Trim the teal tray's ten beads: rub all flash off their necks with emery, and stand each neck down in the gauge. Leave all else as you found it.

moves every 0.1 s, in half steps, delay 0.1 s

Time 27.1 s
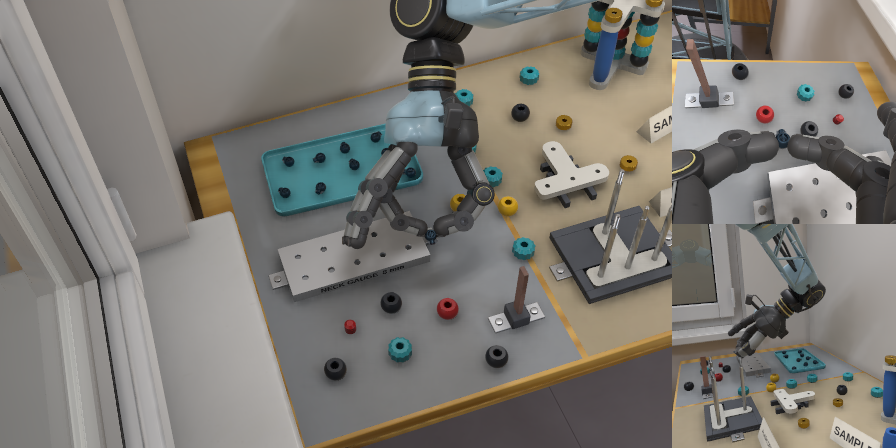C551 R519710413496560420402483491008t500483659i530595676m500513661r470595676e610614418

R567480461467466490500e489538512
R550484471476474489500e491528508
R531490483485484492500e491518505
hold
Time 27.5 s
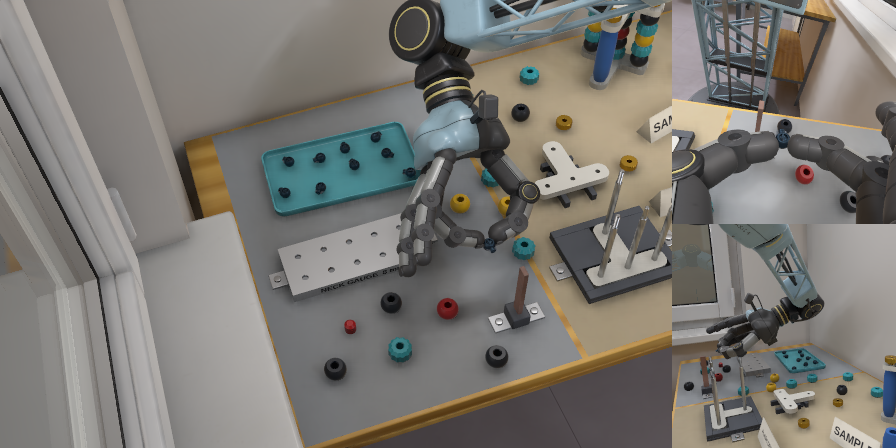C551 R534705405520540411405484472008t500483659i530595676m500513661r470595676e610620420

hold
R500500500499498499500
hold
hold
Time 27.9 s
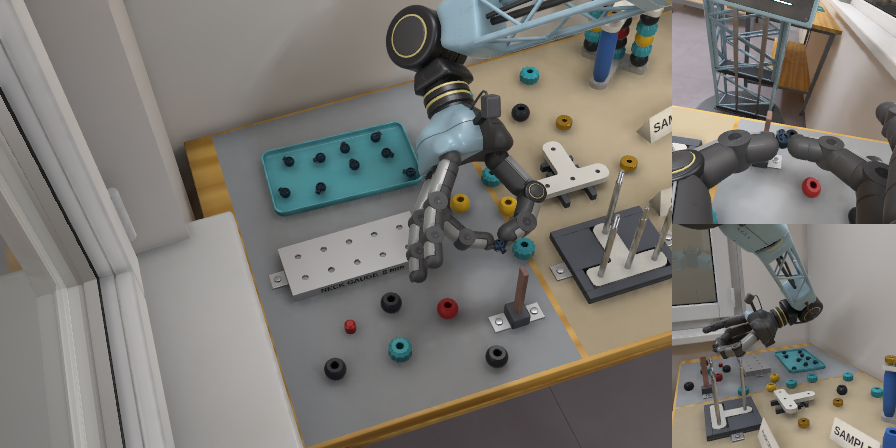C551 R536704404523537410406485469008t500483659i530595676m500513661r470595676e609621420

R502506487
R505512479
R511518476
R517520480
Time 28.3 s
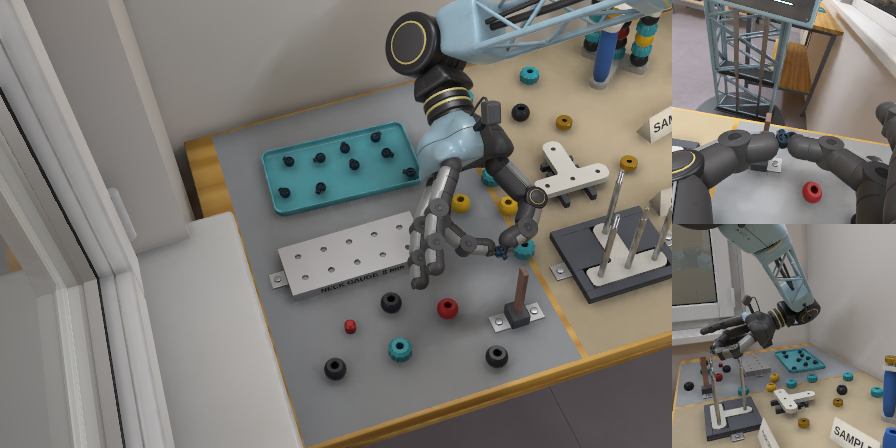C551 R536706401524537410406485469008t500483659i530595676m500513661r470595676e610621420

R513514488
R504504496
hold
hold
hold
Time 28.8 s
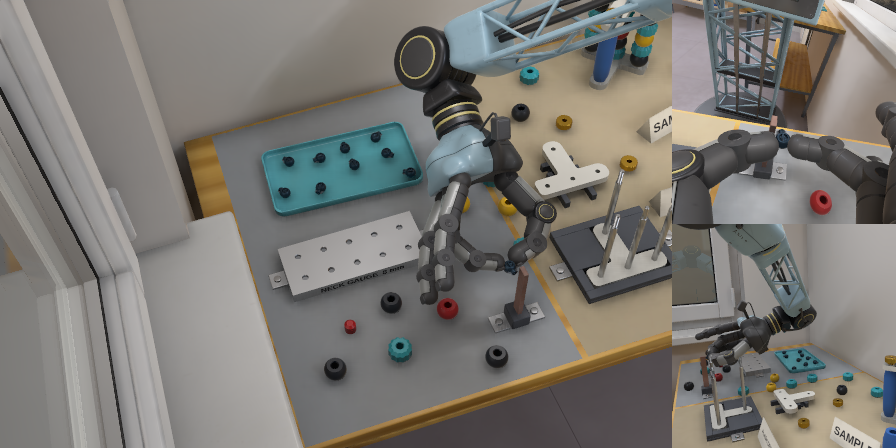C551 R538708399524537410406485469008t500483659i530595676m500513661r470595676e611622420

R503498497504498502500
R506500495507498502500
R506506495506498503500
R504516496
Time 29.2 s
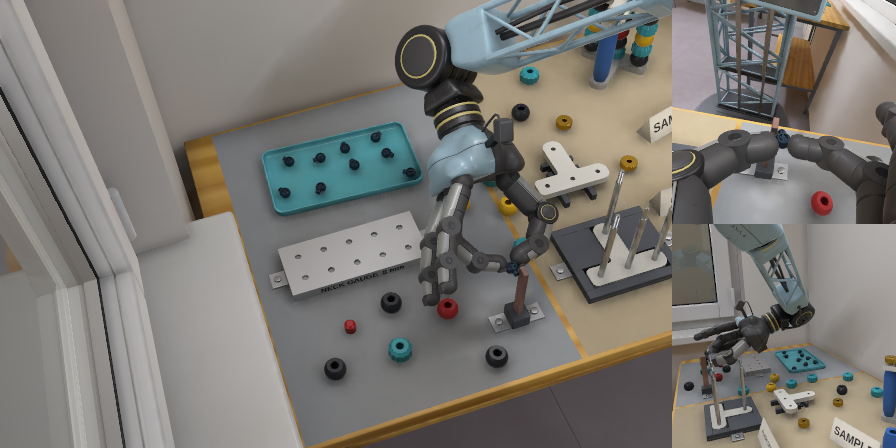C551 R539709398524540412407485467008t500483658i530595676m500513661r470595676e612620420

R503528497
R501538499
R501544499
R501544499
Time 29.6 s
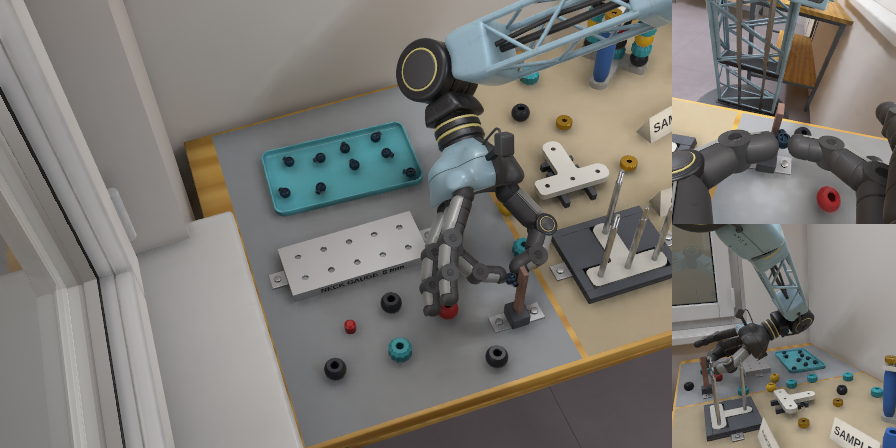C551 R539715398524540412407484467008t500483658i530595676m500514661r470595676e611623421

R500534500
R496522501
R496500501
R499476501
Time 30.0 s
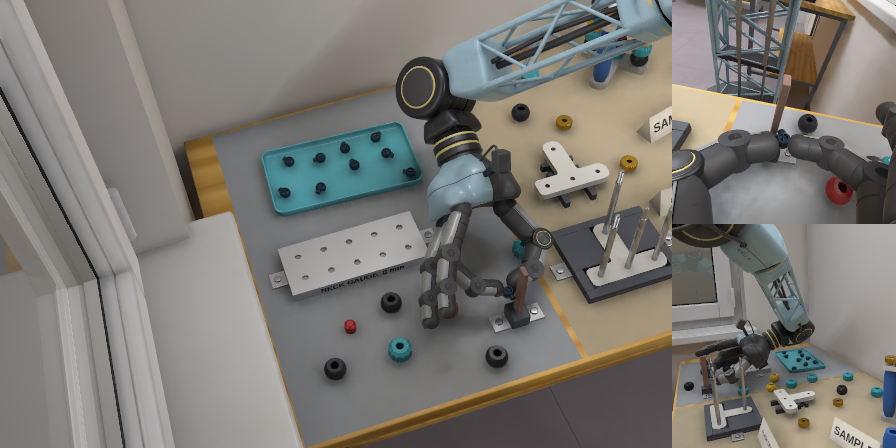C551 R539721399524540412407484467008t500483658i530595676m500514661r470595676e609627422

R501454501
R500446500e512468492
R501452499
R503464497
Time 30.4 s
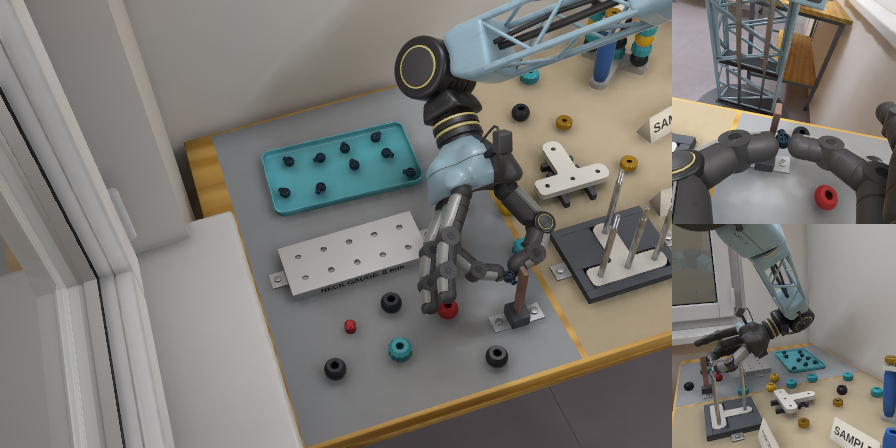C551 R539712399524541412407484467008t500483658i530595676m500514661r470595676e611622421

R503488497
R504510499
R504530499
R503540500
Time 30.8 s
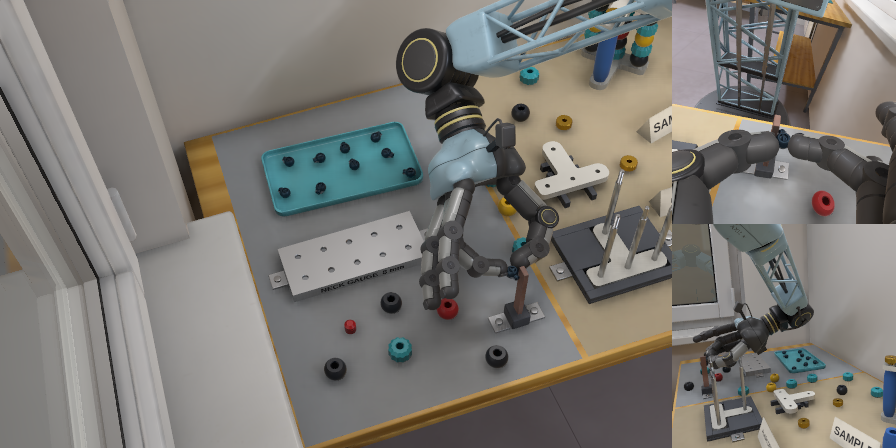C551 R539712398524540412407484467008t500483658i530595676m500514661r470595676e612621420

R501544499
R501544499
R500536500
R496524501
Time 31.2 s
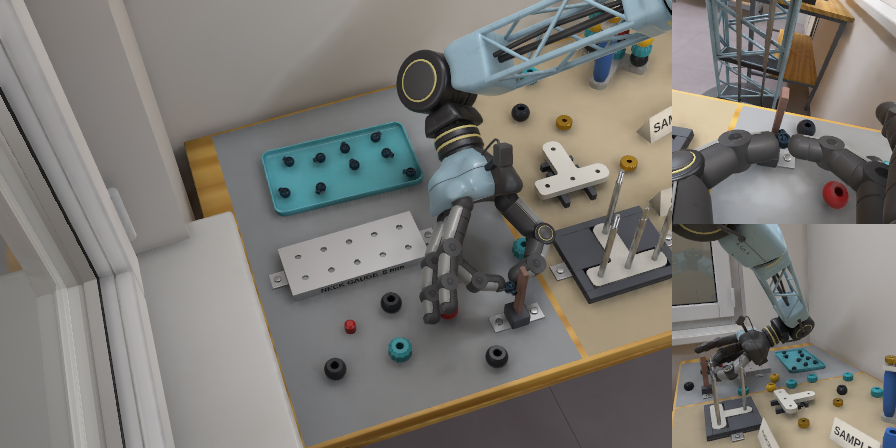C551 R539719399524540412407484467008t500483658i530595676m500514661r470595676e610626422

R496500501
R499476501
R501454501
R500446500e513468491
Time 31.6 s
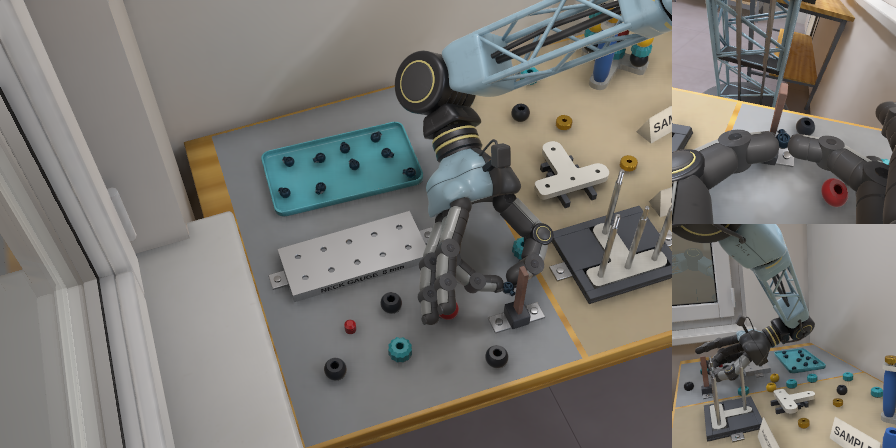C551 R539718399524540412407484467007t500483658i530595676m500514661r470595676e610626422

R499454499
R500468500
R498480504
R498490504
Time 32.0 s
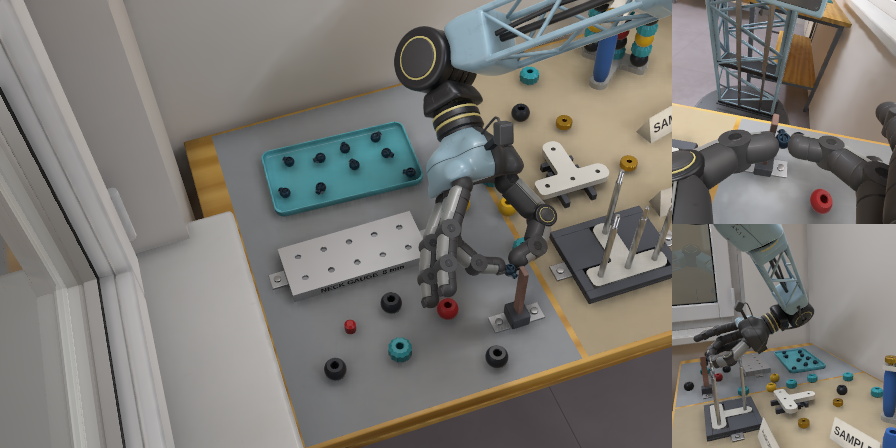C551 R539709399524541412407484467007t500483658i530595676m500514661r470595676e612620420

hold
hold
R500500500
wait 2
R503500497499502499500
R506502495496502498500
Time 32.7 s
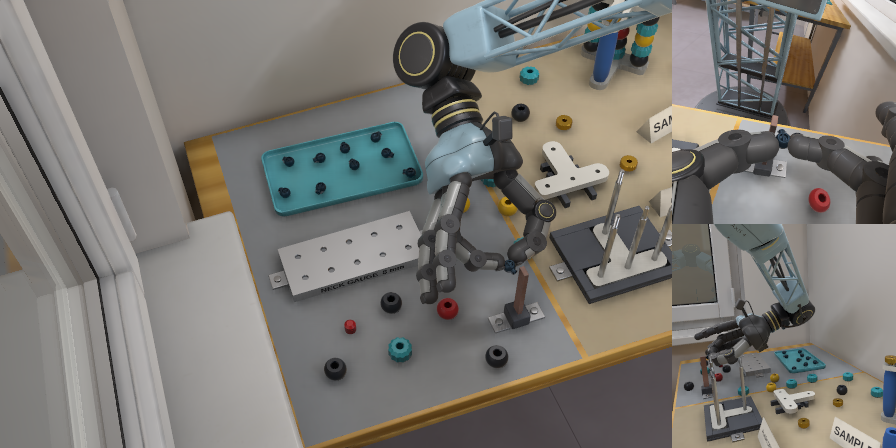C551 R538708399524540412407484467007t500483658i530595676m500514661r470595676e611620420

R506508495
R504516496
R503528497
R501540499
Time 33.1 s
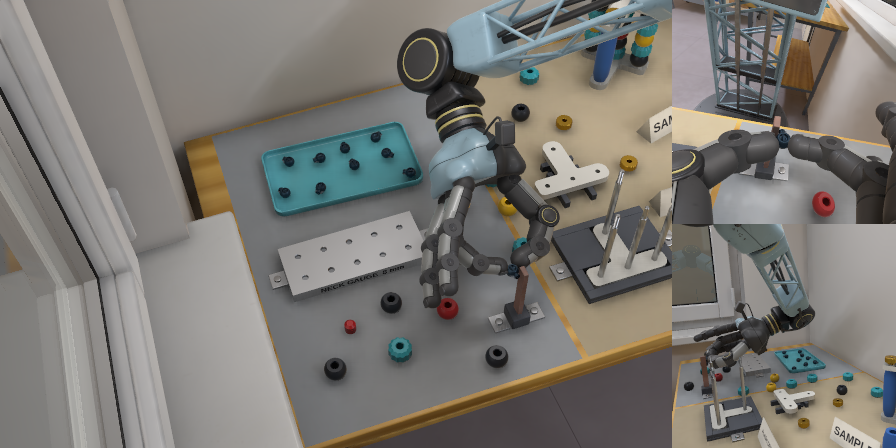C551 R539711399524538411406484468008t500483658i530595676m500514661r470595676e612622421

R501546499
R501544499
R500534500
R497522503
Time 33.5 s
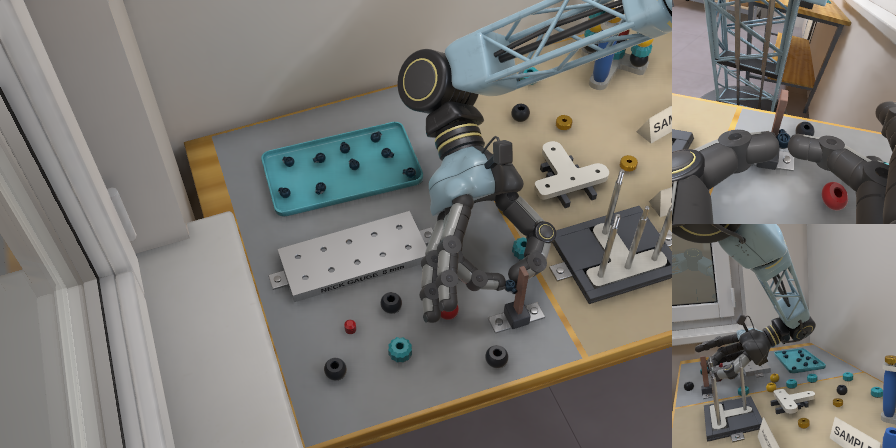C551 R539719399524538411406484468008t500483658i530595676m500514661r470595676e610627422

R496498501
R497474500
R500454500
R501446501
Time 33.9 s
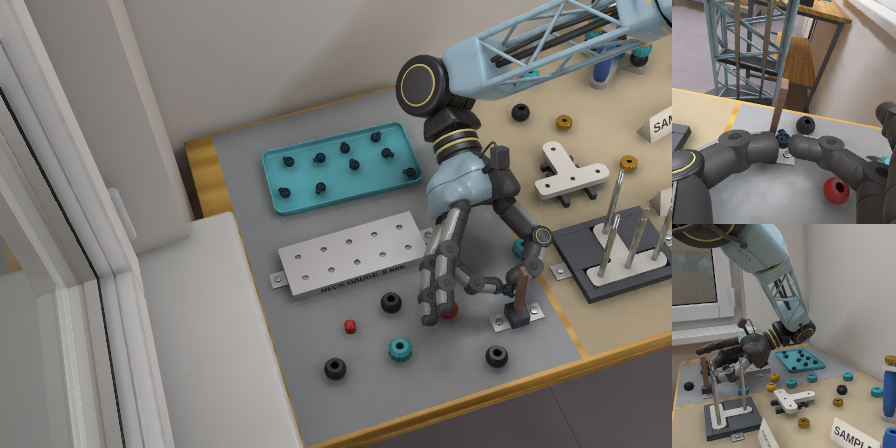C551 R539719399524538411406484468007t500483658i530595676m500514661r470595676e610627422

R503452500e515472492
R503464497
R503488497
R501510499
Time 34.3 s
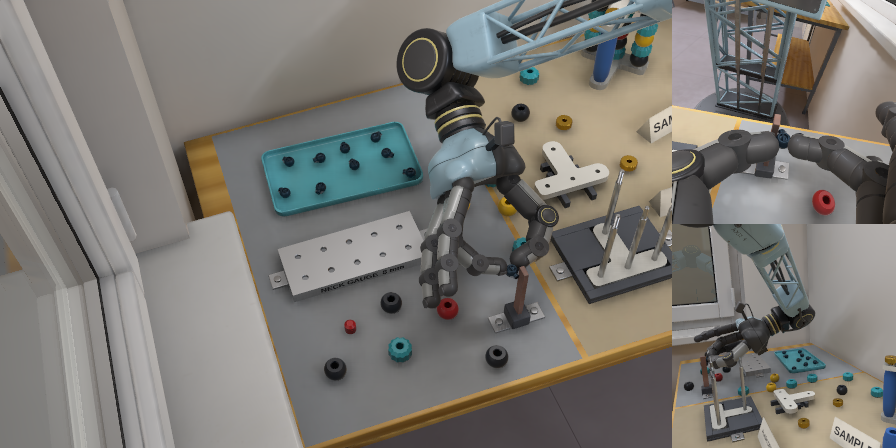C551 R539709399524539411407484468007t500483658i530595676m500514661r470595676e612620420

R503530500
R503540500
R501544499
R501544499
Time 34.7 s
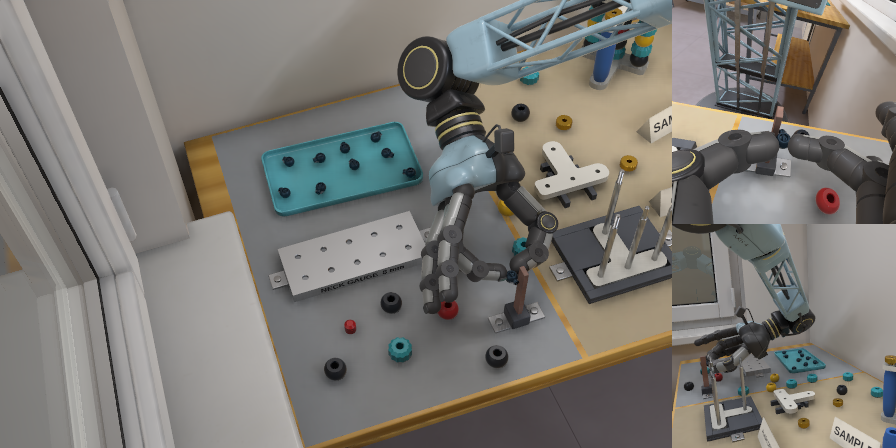C551 R539715399524538411406484468008t500483658i530595676m500514661r470595676e611625421

R500536500
R497522503
R497498503
R499476501
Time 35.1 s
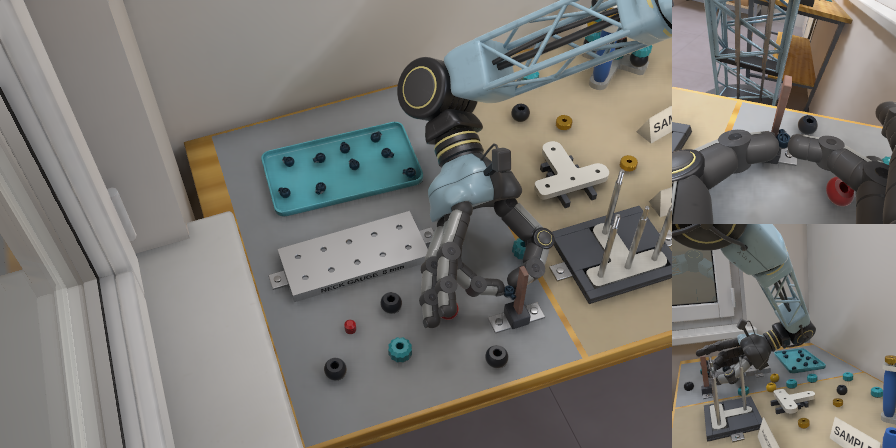C551 R539721399524538411406484468007t500483658i530595676m500514661r470595676e610628422

R501456499
R500446500
R500450500
R501464499
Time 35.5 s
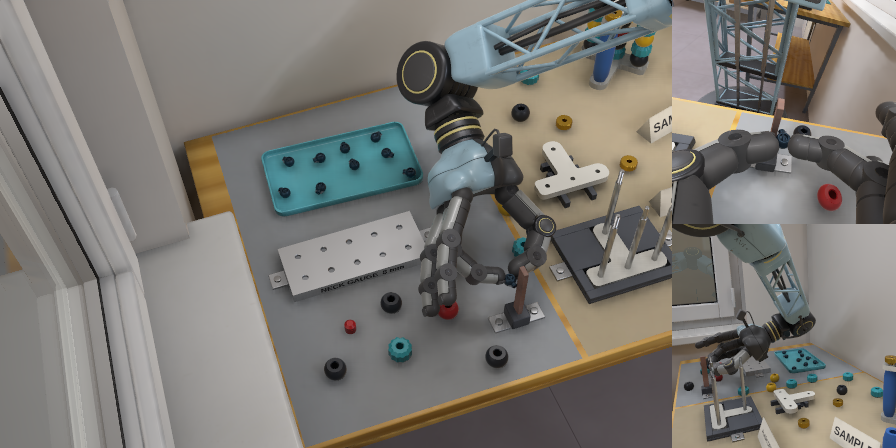C551 R539713399524539411406484468007t500483658i530595676m500514661r470595676e611623421

R503488497e510498499
R504510499
R504530499
R503540500
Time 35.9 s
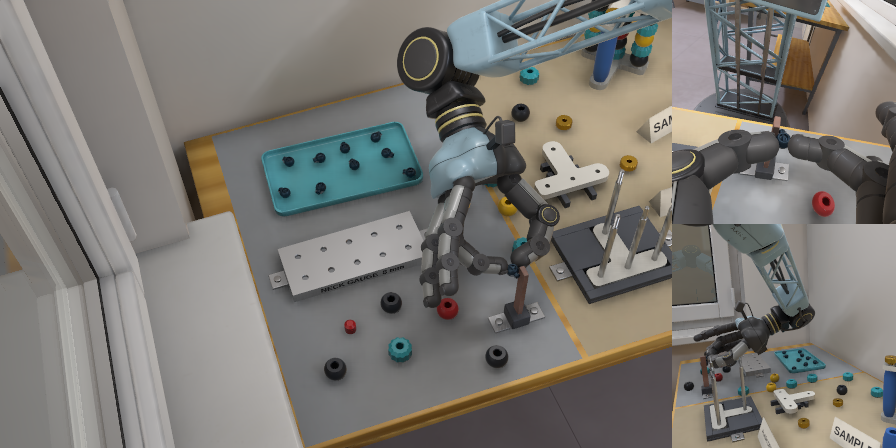C551 R539710399524539411406484468008t500483658i530595676m500514661r470595676e612622421

R503546500
R503544500
R500536500
R497522503
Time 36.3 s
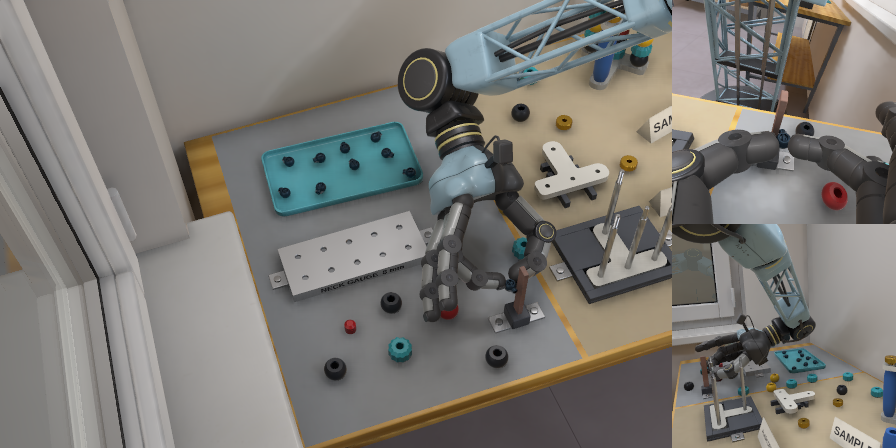C551 R539719399524538411406484468008t500483658i530595676m500514661r470595676e610628422

R497500503
R497476500
R500456500
R500446500
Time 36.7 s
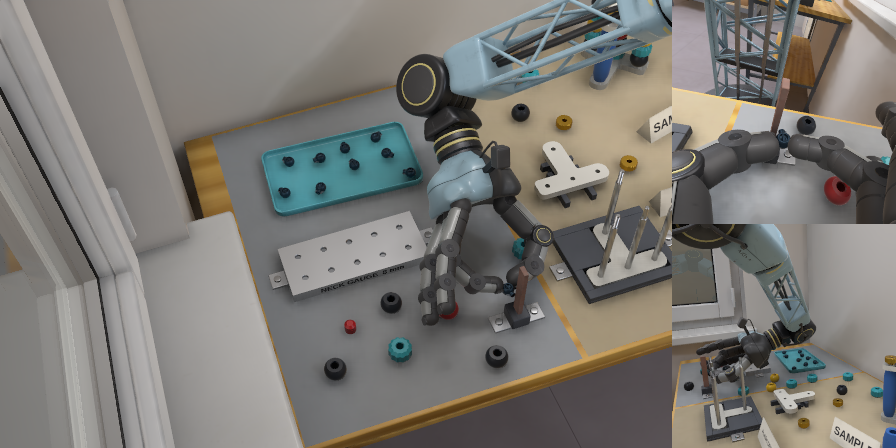C551 R539718399524538411406484468007t500483658i530595676m500514661r470595676e610625421

R500454500
R499466501
R497482503
R497490503
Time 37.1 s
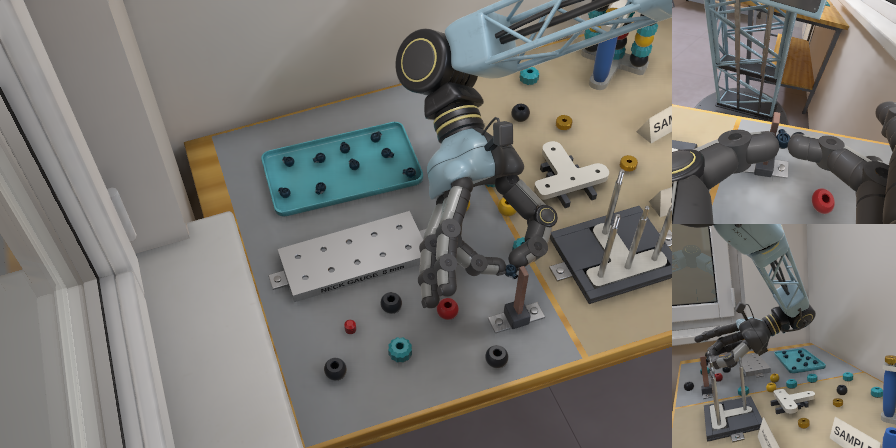C551 R539709399524539411406484468007t500483658i530595676m500514661r470595676e611620420

hold
hold
hold
R503500497503500500500
R507502496
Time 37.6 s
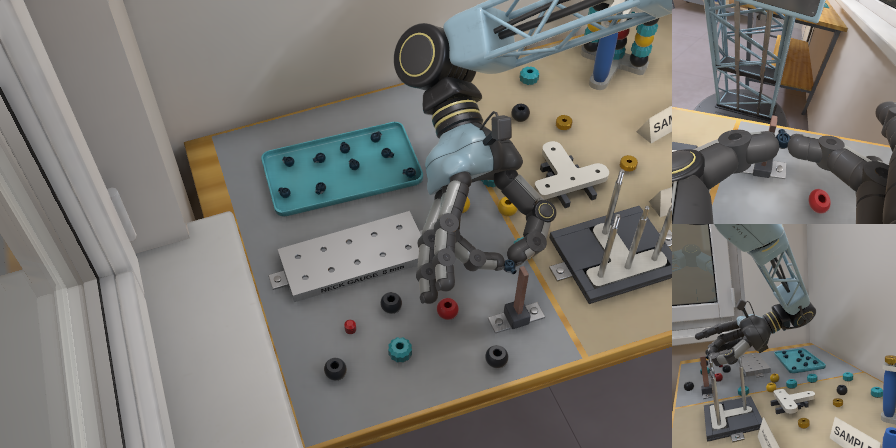C551 R538708399524539411406484468007t500483658i530595676m500514661r470595676e611620420

R507508496503500500500
R506516497
R503528497e504524507
R503540500e501534510
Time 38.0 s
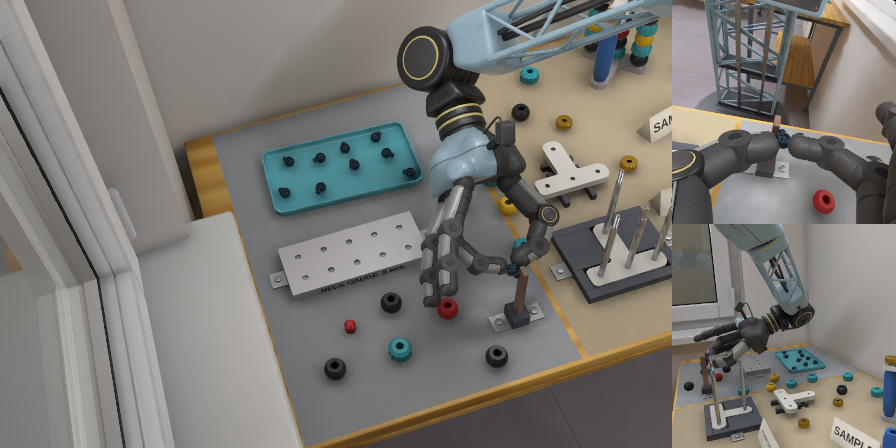C551 R539710399524540412406485468008t500483658i530595676m500514661r470595676e612619420

R503546500e495534510
R501544499
R499534501
R497522503
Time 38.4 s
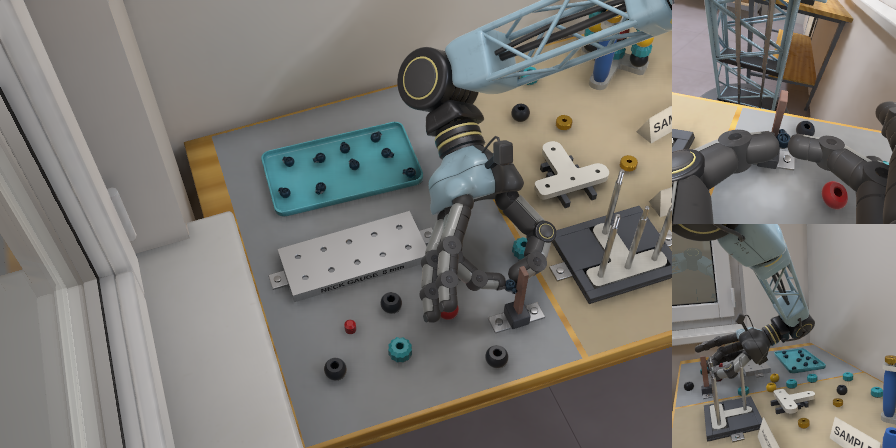C551 R539719399524540411406485468007t500483658i530595676m500514661r470595676e611627422

R497498503
R499476501
R500456500
R501446499
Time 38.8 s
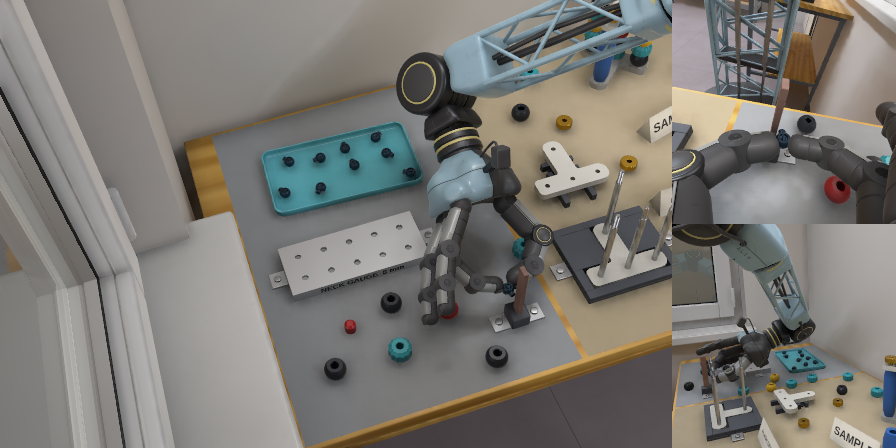C551 R539719399524540412406485468007t500483658i530595676m500514661r470595676e610626422

R501450499
R501464499
R504488499
R504510499
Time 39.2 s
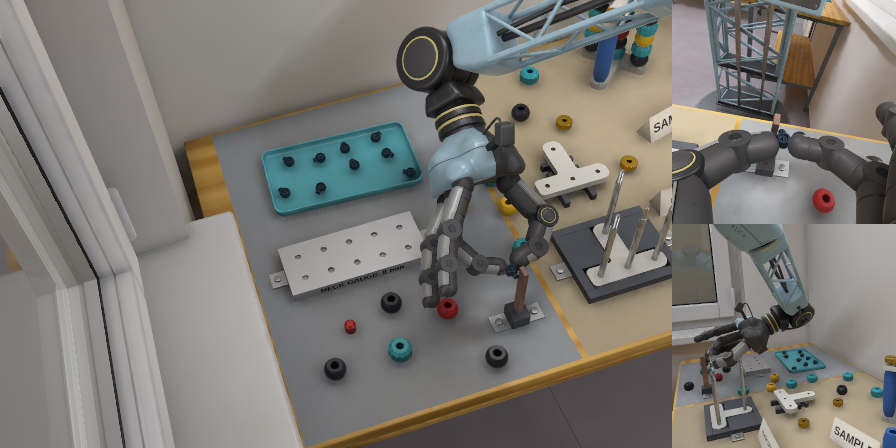C551 R539709399524541412406485468007t500483658i530595676m500514661r470595676e612619420

R504530499
R503540500
R503544500
R503546500
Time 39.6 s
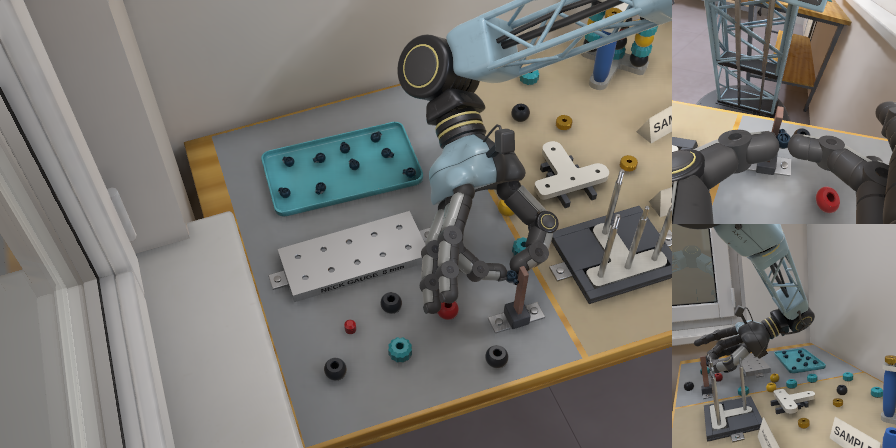C551 R539714399524540412406485468007t500483658i530595676m500514661r470595676e611622421

R499538501
R497524503
R497500503
R500476500
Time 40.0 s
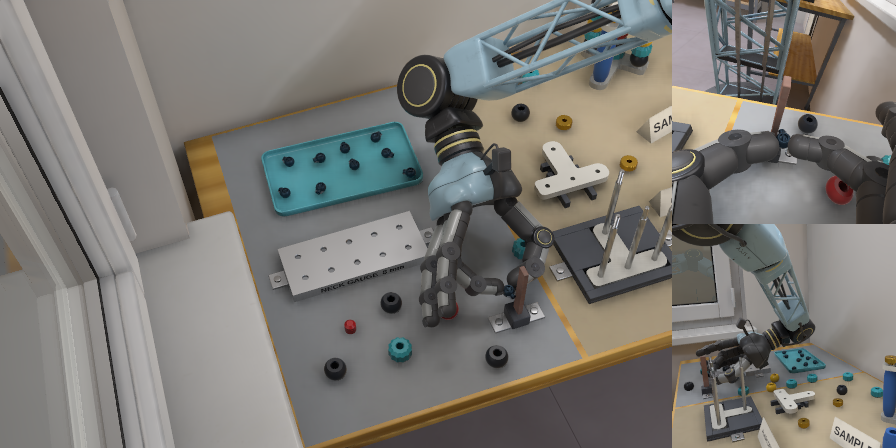C551 R539721399524540411406485468007t500483658i530595676m500514661r470595676e610627422

R500456500e513474494
R500446500
R500452500
R502464496
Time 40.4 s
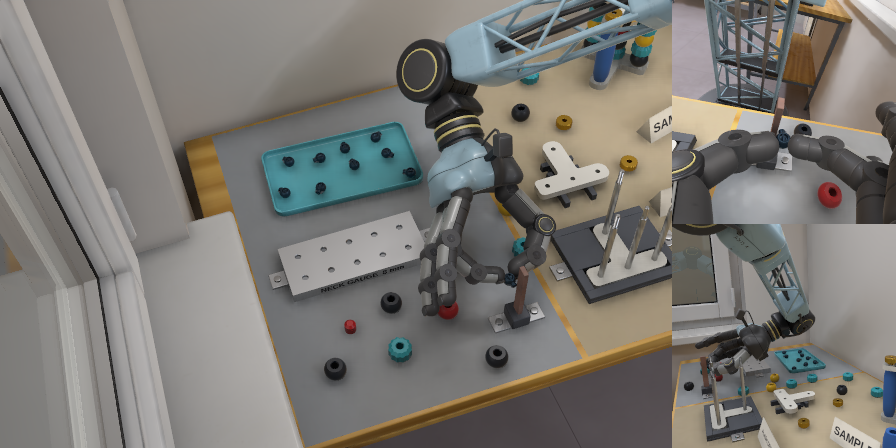C551 R539712399524541412406485468007t500483658i530595676m500514661r470595676e612621420

R503488497
R504510499
R503530500
R503540500
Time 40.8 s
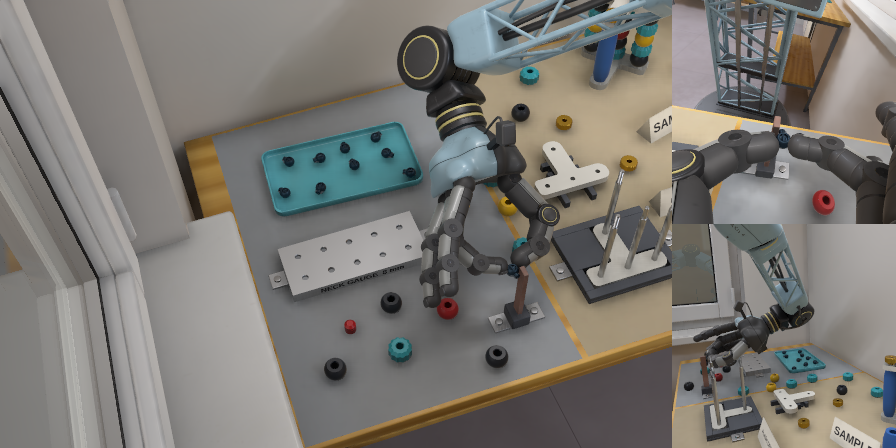C551 R539711399524540412406485468007t500483658i530595676m500514661r470595676e612621420

R503544500
R503544500
R500536500
R497522503
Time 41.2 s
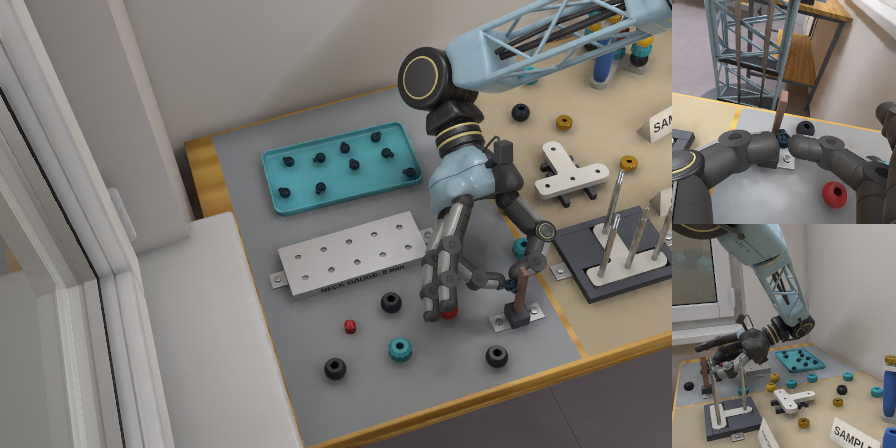C551 R539718399524540411406485468008t500483658i530595676m500514661r470595676e611626422

R497500503
R499476501
R500456500
R499446499e513468491
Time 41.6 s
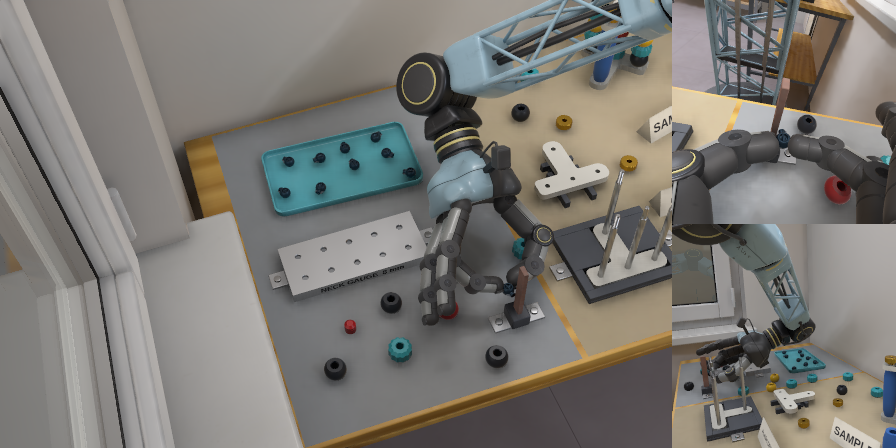C551 R539718399524540412406485468007t500483658i530595676m500514661r470595676e610624421

R499452499
R500466500
R498482504
R498492504
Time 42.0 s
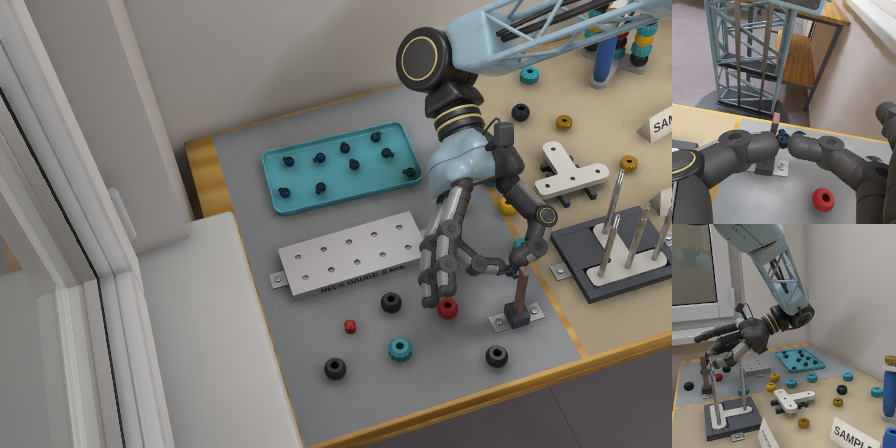C551 R539709399524541412406485468007t500483658i530595676m500514661r470595676e612620420

R499498501
hold
hold
hold
R497500508
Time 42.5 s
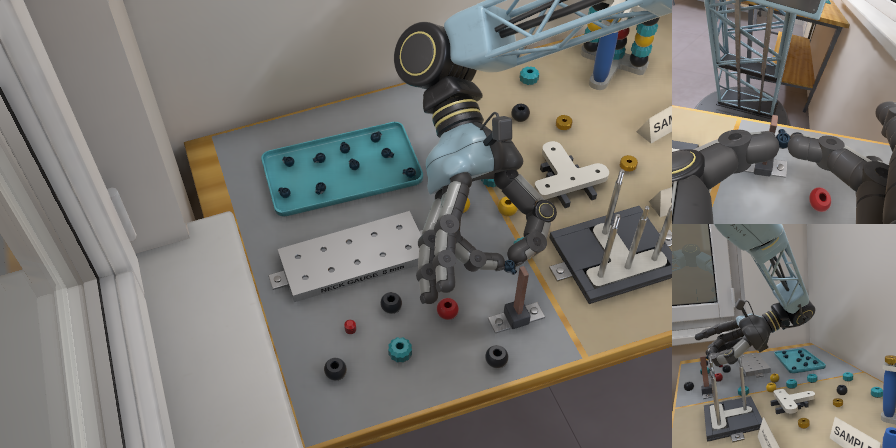C551 R538708399524540412406485468007t500483658i530595676m500514661r470595676e612620420

R496502514500502500500
R505502514503516494500
R519500509508530488500
R529496509508540482500
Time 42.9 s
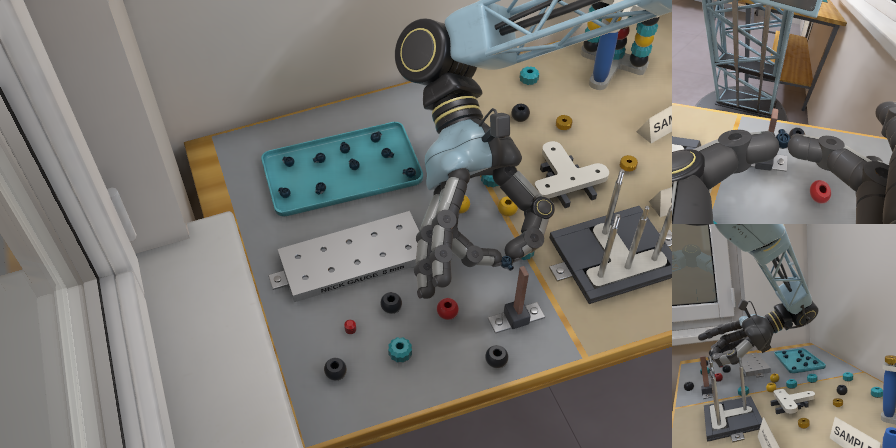C551 R539709402518541411404488475007t500483658i530595676m500514661r470595676e615617419

R527498506505542482500
R518498500505532488500
R513498491502518493500
R505498490
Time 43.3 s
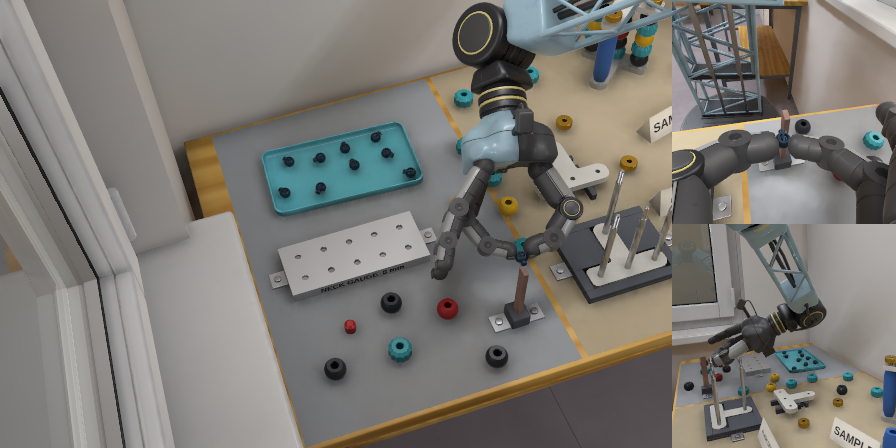C551 R543708402500544410400500500007t500483658i530595676m500514661r470595676e625611416

hold
hold
R500500494503500500500
R500500492506498500500
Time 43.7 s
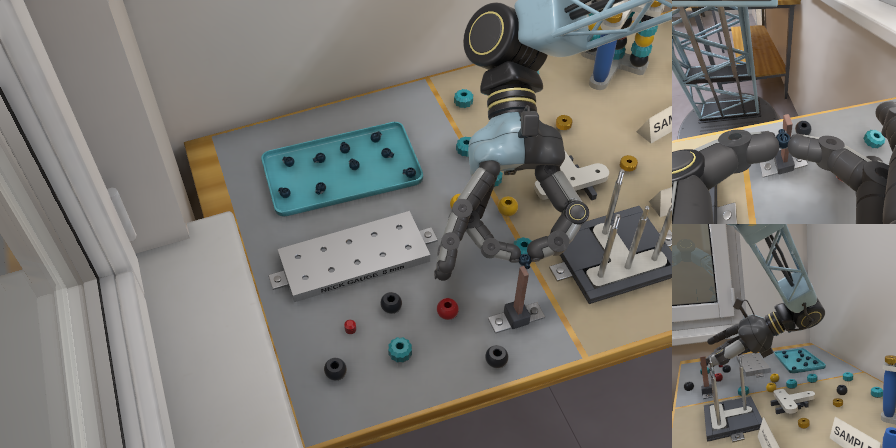C551 R543708401499544410400500501007t500483658i530595676m500514661r470595676e625610415

R499504490
R497510494
R499518499
R499524499
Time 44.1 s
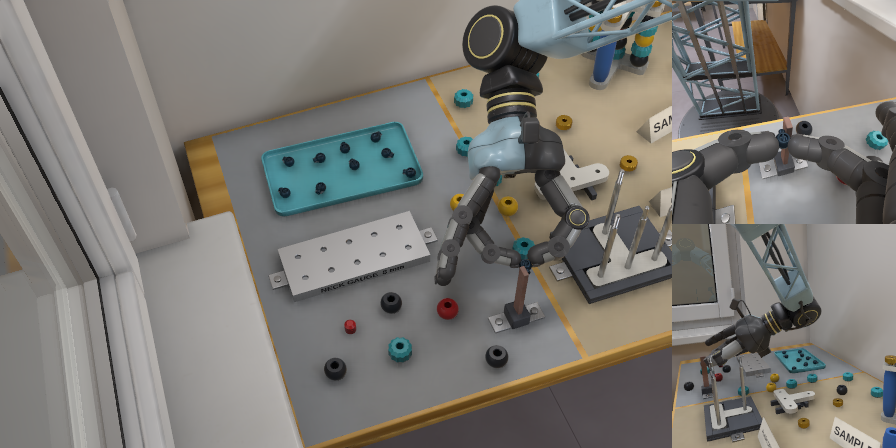C551 R543709400500546411400500501007t500483658i530595676m500514661r470595676e625609415

R499528499
R500528497
R501522501
R503514503
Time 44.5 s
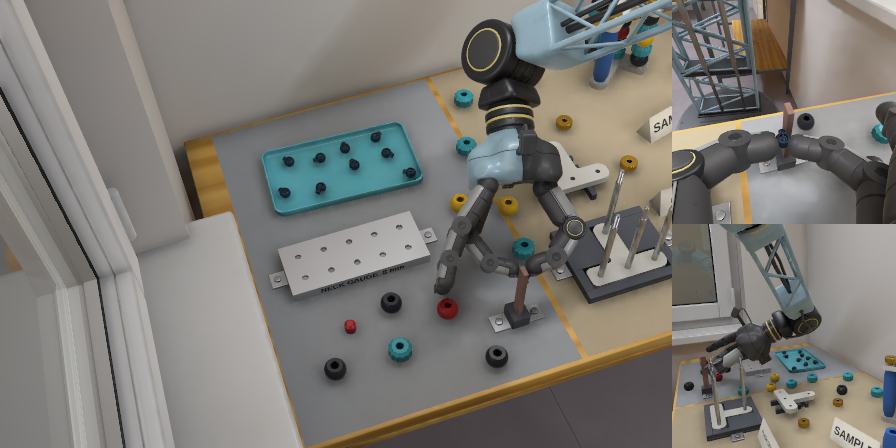C551 R543715400500545411400500500007t500483658i530595676m500514661r470595676e624614417

R503500503
R501484501
R500472500
R500466500e509482492
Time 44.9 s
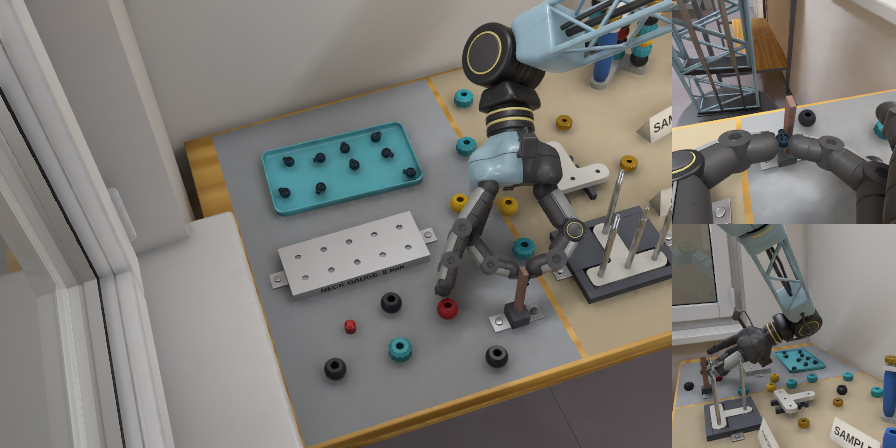C551 R544714400500546411400500501007t500483658i530595676m500514661r470595676e624612416

R500470500
R499478499
R499492496
R499506496
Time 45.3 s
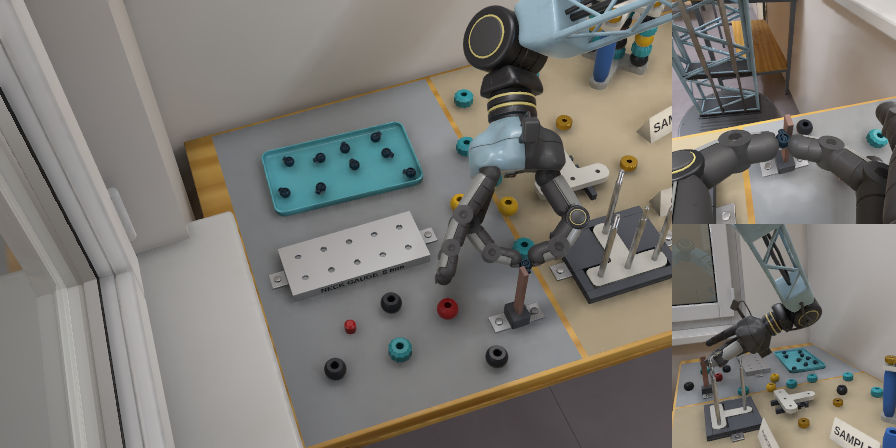C551 R543709400500546411400500501007t500483658i530595676m500514661r470595676e625609415

R500518497
R499526499
R499528499
R499528499
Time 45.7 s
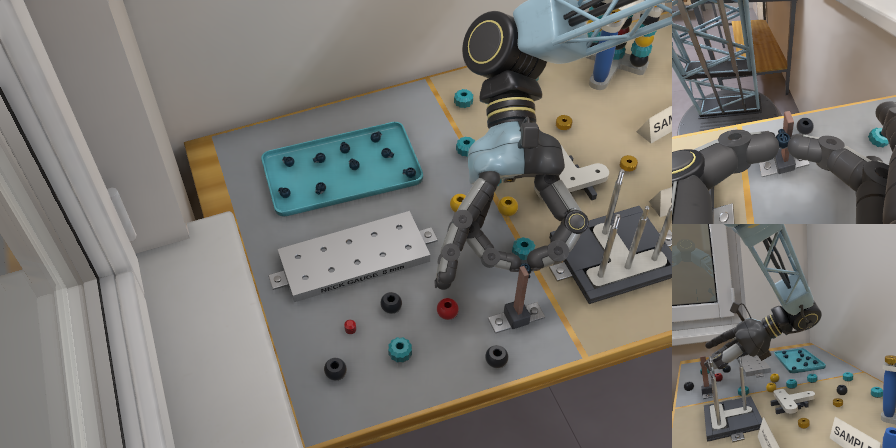C551 R543713400500546411400500501007t500483658i530595676m500514661r470595676e624612416

R500522500
R503512503
R503498503
R501484501
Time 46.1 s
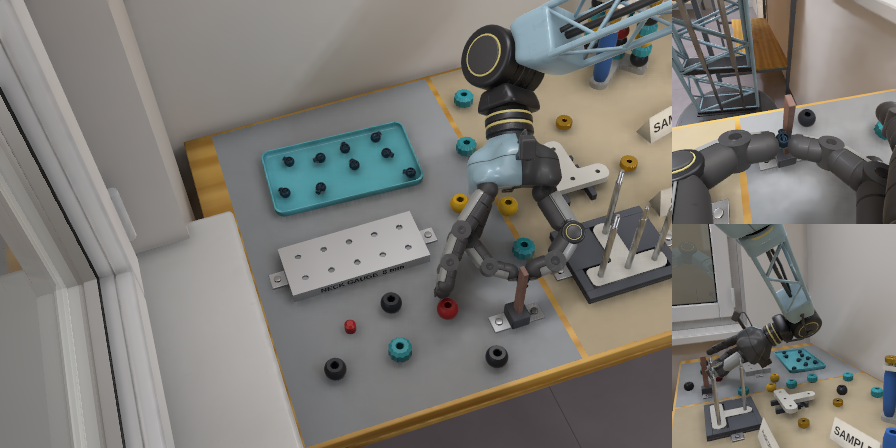C551 R543716400500545411400500500007t500483658i530595676m500514661r470595676e624614417

R500472500
R500466500
R500470500
R499478499
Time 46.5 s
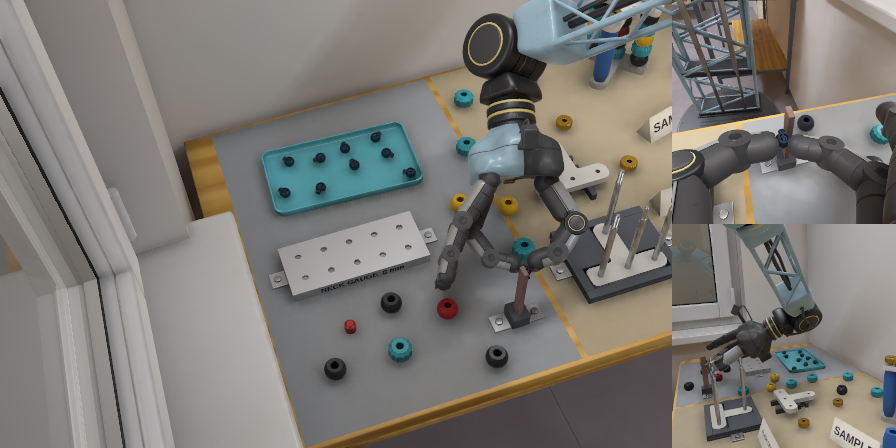C551 R544711400500546411400500501007t500483658i530595676m500514661r470595676e625611416

R499492496
R497506494
R499518496
R499526499
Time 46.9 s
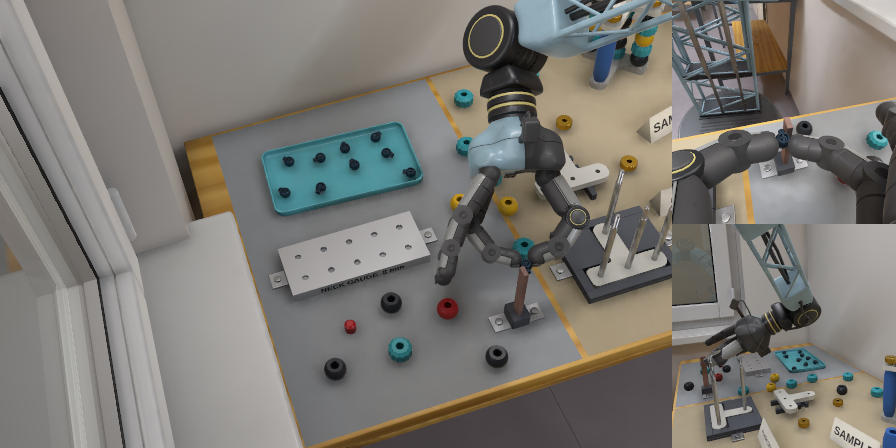C551 R543710400500546411400500501007t500483659i530595676m500513661r470595676e625610415

R499528499
R499528499
R500522500
R501514504
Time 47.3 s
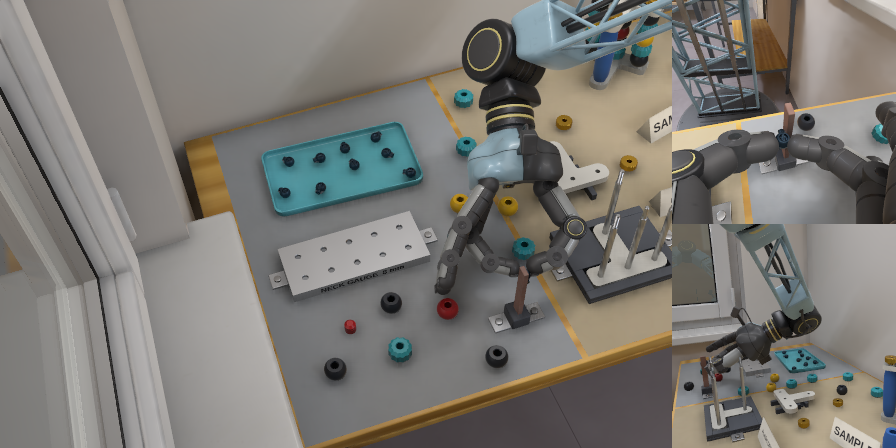C551 R543715400500545411400500500007t500483659i530595676m500513661r470595676e624614417

R501500504
R501486501
R500472500
R500466500
